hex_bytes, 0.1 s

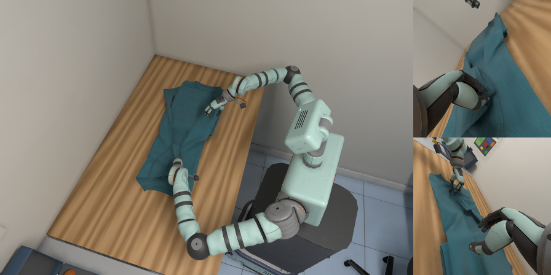R 87 1100 866, -16 99 -6, -94 -17 -31, 34, tips 12 16 105, 18 63 105, 4 63 105. L -71 1221 624, -2 99 10, 19 10 -98, 0, tips 14 -37 102, 17 -48 105, 3 -45 104. Base. Camera 2061, 4 83 55, 100 -5 0

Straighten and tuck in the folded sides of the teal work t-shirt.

80080080080080080092A80080080080080080080080080080D803816800800800FFF800800800800800800800800800800800800
